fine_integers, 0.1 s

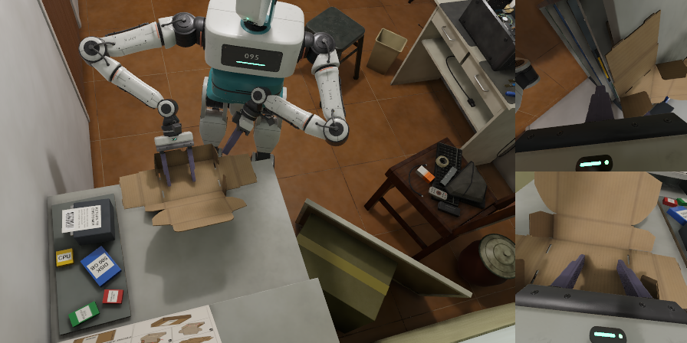R 486 -196 860, 72 26 -64, 34 -94 0, 76. L 321 -50 831, 49 -40 -78, 86 5 51, 0. Base. Camera 1146 -33 2144, -49 7 -87, -7 99 12
48638,-19554,85953,-26818,-4700,-12489,7620,32140,-5041,83112,17960,16855,1129,0,0,0,0

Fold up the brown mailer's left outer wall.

48593,-19808,84878,-27053,-4635,-12120,7620,34698,-4099,82253,17928,16536,1777,0,-1,1,-1
